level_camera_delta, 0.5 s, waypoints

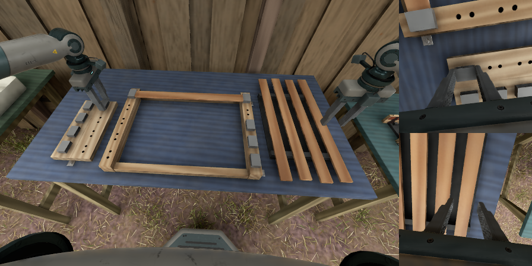R 484 491 406, 0 100 1, 100 0 -5, 55. L -410 536 545, 0 100 0, -5 0 -100, 44. Base. Head 3 54. Camera 577, 0 81 59, 100 0 0

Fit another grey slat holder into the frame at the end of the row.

R500500500 L577445494500546500490 B500500500
